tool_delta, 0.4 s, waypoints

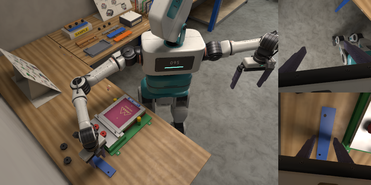R -233 989 406, 0 100 0, 61 0 79, 60. L 529 737 689, 0 100 0, -100 0 -7, 128. Base. Camera 1026, -2 75 66, 100 2 0

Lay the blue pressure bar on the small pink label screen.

R500500524501500500500 L500500499 B499500500
